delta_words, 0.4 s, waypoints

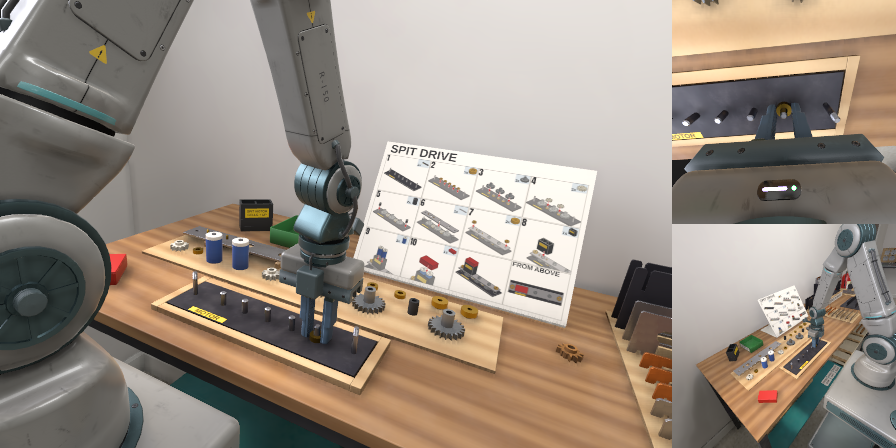R 2 343 510, 1 100 0, 90 -1 -43, 21. Base. Camera 1220, 3 32 95, 100 -9 0

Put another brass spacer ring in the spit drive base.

R up 12 away 1 open 14
